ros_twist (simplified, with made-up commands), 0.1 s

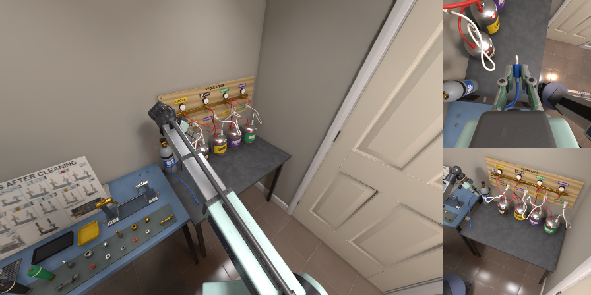R 727 274 415, 36 -51 -78, -69 -71 15, 14. Head -4 38. Camera 41 164 865, 78 -5 -62, -6 -100 0

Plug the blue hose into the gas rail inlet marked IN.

twist: {linear: {x: 0.021, y: -0.008, z: 0.051}, angular: {x: -0.77, y: 0.24, z: 0.97}}
gripper: {position: 0.000}
head: {pan: 0.00, tilt: 0.00}
